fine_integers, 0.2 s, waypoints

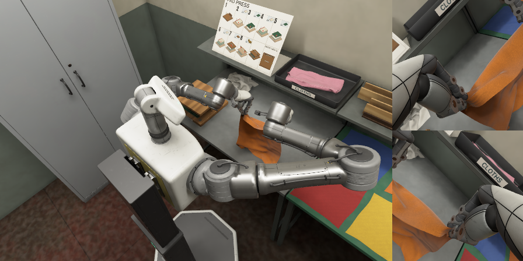R 559 -143 1066, -1 0 -100, 97 25 -1, 0, tips 17 41 135, 27 53 135, 6 51 134, -11 46 60. L 557 58 1037, -1 1 -100, -96 27 1, 0, tips 16 -38 135, 26 -49 134, 8 -52 135, -11 -46 60. Base. Camera -182 -551 2050, 37 53 -76, 71 -69 -14
55871,-14293,106627,-19225,-24753,74,0,1691,4118,13505,2666,5273,13529,604,5120,13449,-1066,4613,6039,55688,5779,103674,18942,-25032,-158,0,1647,-3818,13454,2555,-4890,13387,827,-5153,13540,-1105,-4632,5995,0,0,0

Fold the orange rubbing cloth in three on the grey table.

57762,-14344,104208,-19264,-24749,19,0,1940,6391,12677,2231,4227,13133,583,4431,13018,-1061,4538,6096,57352,5806,101346,18947,-25042,-69,0,1844,-6000,12657,2244,-4213,13125,563,-4171,12964,-1103,-4635,5989,-12,21,0
